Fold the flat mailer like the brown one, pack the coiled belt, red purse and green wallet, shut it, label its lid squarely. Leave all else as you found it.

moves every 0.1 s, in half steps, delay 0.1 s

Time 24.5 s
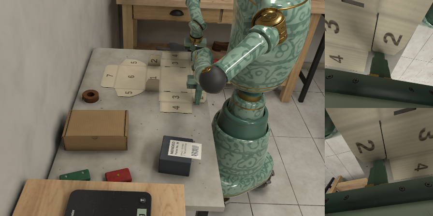C539 R548728637500599517400499503000e549654697 L546728539500599483600500500000e545654480

R500494492 L500494510
R500490492498500500500 L500490510502500500500
R502484490504500500500 L502484510496500500500
R500480488512500500500 L502480512488500500500
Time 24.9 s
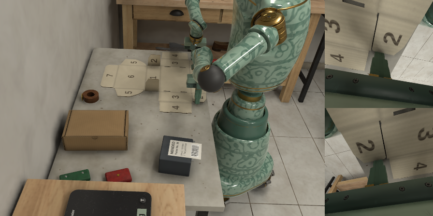C539 R548726637500598520400499503000e547652696 L546727539500598480600500500000e543653481

R500476486520500499500 L500478514480500501500
R500474484526500499500 L500474516476500501500
R500472482530500499500 L501470520472500501500
R498474482526500499500 L499472520474500501500
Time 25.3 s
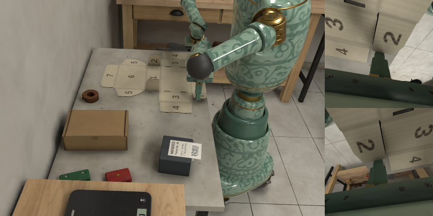C539 R548720635501591541400499503000e535646680 L546721541500591459600500500000e532646497

R498484494506500500500 L498484508494500500500e491490520
R500498508482500500500e527514553 L498500492516500500500
R502522516468500501500e558542595 L502522482530500499500
R502538518464500503500e577550602 L503538480536500499500
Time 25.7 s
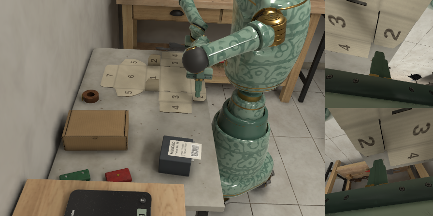C539 R548721636501594535400500503000e538648686 L546721540501593464600499500000e535648492

R500538512468500503500 L502540486534500499500
R500528502472498503500 L500530496528500501500
R500516492 L500516508516500502500
R500506486494500500500 L500504514
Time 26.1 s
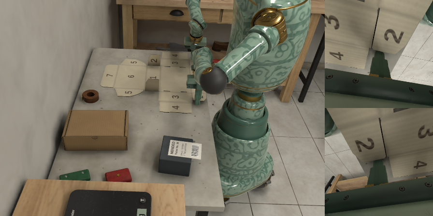C539 R548727637500599517400499502000e550654698 L546728538500599483600500500000e547655478

R498498490 L500500510
R500490492 L500500508
R502480488
R502474484496500500500
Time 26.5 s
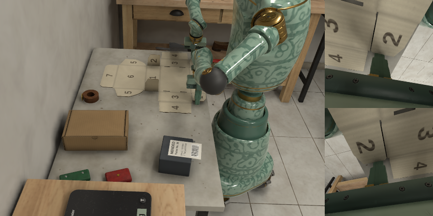C539 R547725637500599517400499503000e549653697 L546728539500599483600500500000e546655479

R501468478488500500500
R501464470482500500500
R499460456478500501500
R501462446474500501500
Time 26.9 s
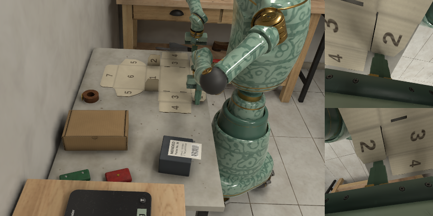C539 R547717631499600506400499503000e549649699 L546728539500598483600500500000e546655479

R500472438474498501500
R498476438474500501500
R498490436474500501500
R500508436476500501500
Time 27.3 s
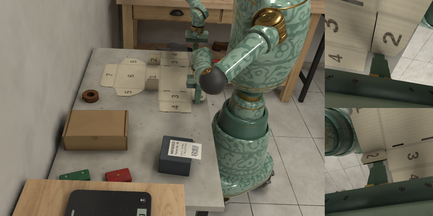C539 R547712617499599487400499503000e548652697 L546728540500599484600500500000e546655479

R501526442
R499536452500500500500
R499540464506500500500
R499540476506500500500
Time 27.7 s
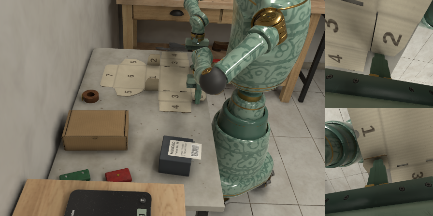C539 R547720606499599484400499503000e544659687 L546728540500599484600500500000e546655479

R502534486504500500500
R500524492
R500514496
R500508498
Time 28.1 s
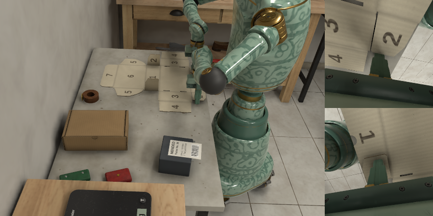C539 R547726604499599486400500503000e544663684 L546728540500599484600500500000e546655479

R500506500
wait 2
L498500506
L496498510
L496494510
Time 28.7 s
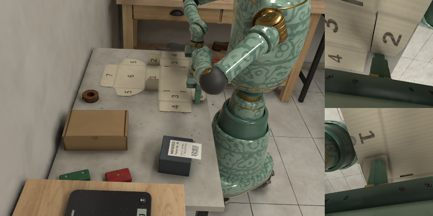C539 R546726604499599486400499503000e544662684 L546728540500599483600500500000e545655480

R502506498500500500500 L498490510
L498482512504500500500
L500476514506500500500
L501468522512500500500
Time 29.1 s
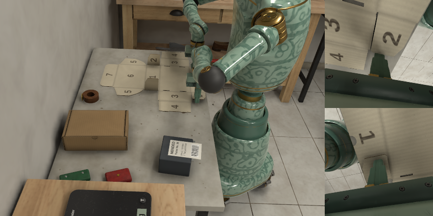C539 R546726604499599487400499503000e543662684 L545725541500599484600500500000e544653480

L501462530518500500500
L501460542522500499500
L501464552524500499500
L502472560526500499500
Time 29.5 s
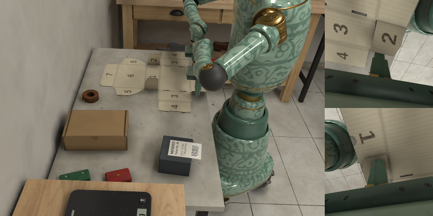C539 R546726605498599487400499503000e543662684 L545717548500600496600500500000e544650479

L502478564526500499500
L502492566526500499500
L502508564524500499500
L501526556
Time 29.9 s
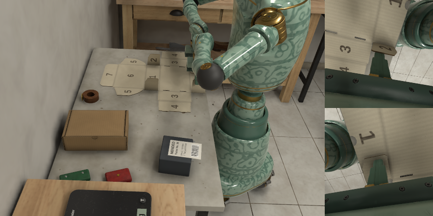C539 R546726604499599487400499503000e543662684 L545714562501599515600499499000e543655482

L501536548500500500500
L501540536494500502500
L503540524494500502500
L502532514496500500500
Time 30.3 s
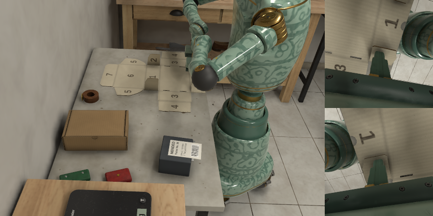C539 R546726604499599486400499503000e543663683 L546722571500599515600500499000e540661493

L500524508
L500516504
L500510502
hold
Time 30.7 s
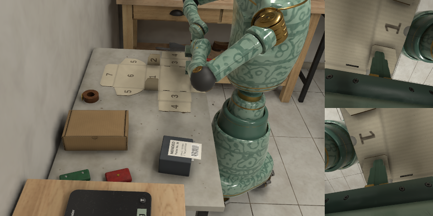C539 R546726604499599487400499503000e543662683 L546726573500599514600500499000e540663494

R500504500 L500504500
R496490508 L498492496
R492472518 L496474488
R493452536506500500500 L495452468492500500500
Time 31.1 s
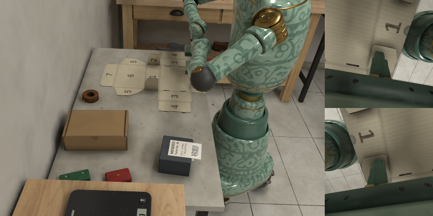C539 R546723606499599486400499503000e543660686 L545724572501599514600499499000e540662493

R497446554516500500500 L493444450484500500500
R496460562520500499500 L490460438480500501500
R494480564518500500500 L490480436482500500500
R497492556512500500500 L495492444488500500500
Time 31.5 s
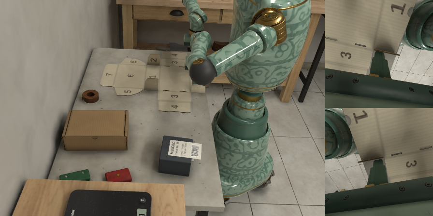C539 R544714619499600498400499503000e543650692 L543715559500600502600500500000e538651487

R499498542 L497498458
R501500522 L499498476
R500500506
hold
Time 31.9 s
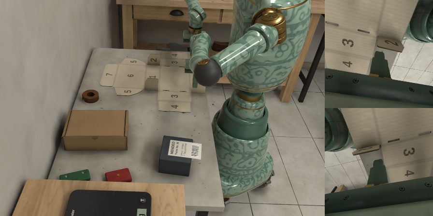C539 R544714625499600500400499503000e546648696 L543715554500600500600500500000e541649483

hold
hold
R480498497496500500500e506508504 L502502502500500502540
R456500489492500500510 L504502502500500506540
R441504471488500500509 L504502502500500508540
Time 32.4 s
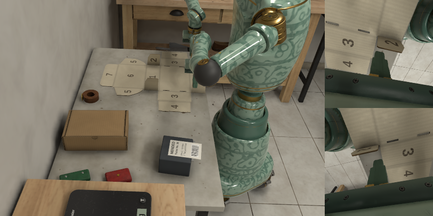C539 R541714624499600498400499503000e546649697 L543715554499600500600501500012e541650483

R437504452484500500521 L506502502500500510540
R448506429484500500500 L508502502500502512540
R466510413486500502515 L508502504500502512540
R472512407486500502500 L506502504500500512528
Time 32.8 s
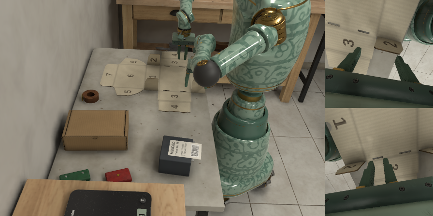C539 R529716612500599488400500503034e541654687 L545716554491600500600509499094e540651484

R472512407484502502513 L506502504502500510500
R474514409484502500500 L506500502502500508500
R476516415486500500500 L506500504500500506500
R487528442490500502500 L504500514
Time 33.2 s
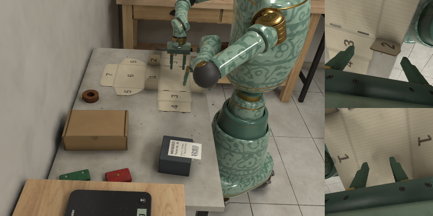C539 R522719592499597477400500504049e537660673 L546716555484599500599516499108e540653485

R495538470 L503500522
R500534490 L503498528e487510528
R500522498 L501500526
R502518500 L492502514
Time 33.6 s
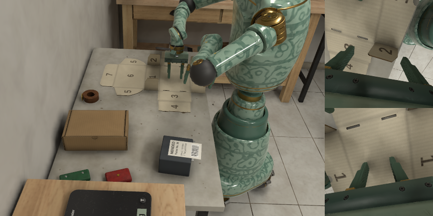C539 R521726586499597474400499504049e538664670 L546716560484599500599516499108e537654491

R502516500 L486502504
R502514500 L482494500
L476484501
L472476501
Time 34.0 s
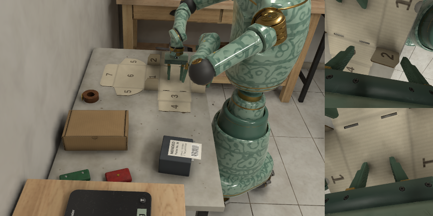C539 R521727586498597474400499504049e538665670 L543715561484599500599516499108e537653491

L468470501
L456470501
R502514500500500500503 L444474501
R502514500500498500503 L438480502
